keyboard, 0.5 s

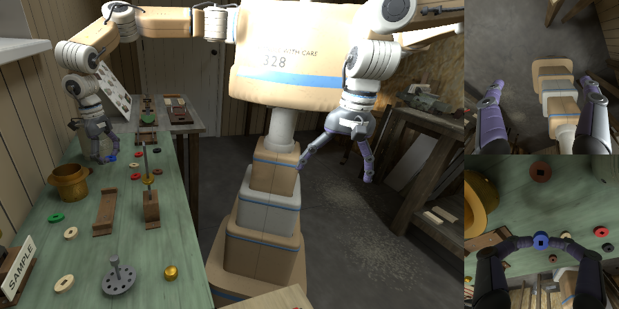R -357 396 634, 18 98 -2, 10 0 100, 21, tips 0 -20 129, 0 17 130. L 251 264 438, 0 100 0, -97 0 23, 126, tips 0 75 146, 0 -74 147. Base. Camera 454, 4 48 88, 100 -8 0

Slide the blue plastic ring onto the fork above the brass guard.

R> d50 r72 s49 e21 x15
